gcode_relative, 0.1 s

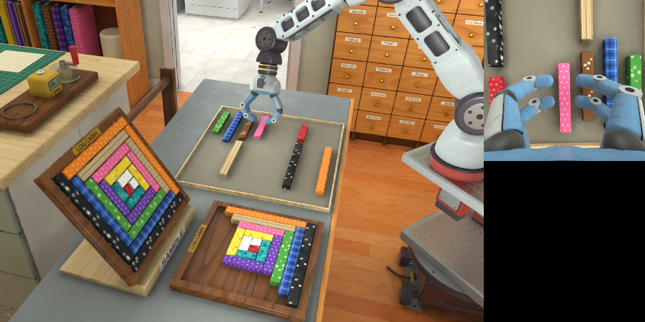R 771 -398 40, 30 30 -90, 70 -71 0, 30, tips 18 -23 131, 18 24 131, -18 24 130, -18 -23 131. Base. Camera 1444 629 758, -42 -70 -58, -87 50 2

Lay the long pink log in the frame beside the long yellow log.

G91 G1 X0.0 Y0.0 Z-5.7 A0.0 B0.0 C0.0 S23.1
M100 (index) 0.0 -2.7 0.0
M100 (middle) 0.0 -2.3 0.0
M100 (ring) 0.0 2.7 0.0
